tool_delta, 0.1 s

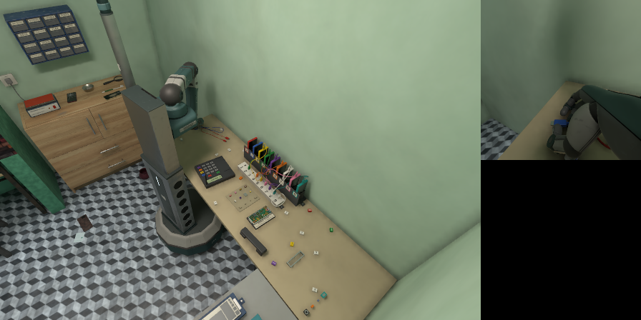R -329 1244 1551, -43 77 48, 74 0 67, 11, tips 18 28 107, 18 66 108, 7 43 74. Base. Camera 1249, 1 73 69, 100 -1 0

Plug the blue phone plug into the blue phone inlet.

R496500506500500500501t500500500m500500500 B500500500
